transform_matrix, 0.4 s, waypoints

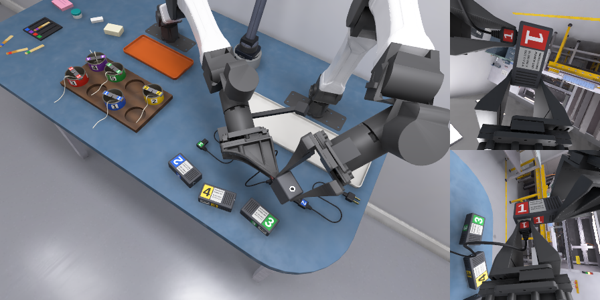R 453 309 198, 66 70 -27, 29 10 95, 20. L 487 346 246, 71 -49 -50, 47 86 -19, 45. Camera 731 338 687, -46 -24 -85, -55 83 6
right matrix: -0.698 0.287 0.656 0.453 0.702 0.099 0.705 0.309 0.137 0.953 -0.271 0.198; gripper: 0.020
left matrix: -0.521 0.466 0.715 0.487 0.097 0.865 -0.493 0.346 -0.848 -0.188 -0.496 0.246; gripper: 0.045

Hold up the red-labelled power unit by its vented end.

right matrix: -0.701 0.292 0.650 0.452 0.698 0.094 0.710 0.310 0.146 0.952 -0.270 0.196; gripper: 0.010
left matrix: -0.526 0.462 0.714 0.486 0.089 0.865 -0.494 0.347 -0.846 -0.196 -0.496 0.244; gripper: 0.035
